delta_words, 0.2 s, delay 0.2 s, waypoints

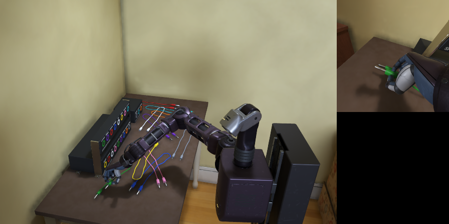R -253 994 1121, -17 90 -40, -93 0 37, 3, tips 16 26 90, 16 47 91, 5 38 53, -9 36 47, -18 35 42. Base. Camera 1054, 1 48 88, 100 -1 0

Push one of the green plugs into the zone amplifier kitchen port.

R right 36 up 7 away 33 cw 9 close 3t502512494i502489493m500500501r500500500l501499501 B500500500
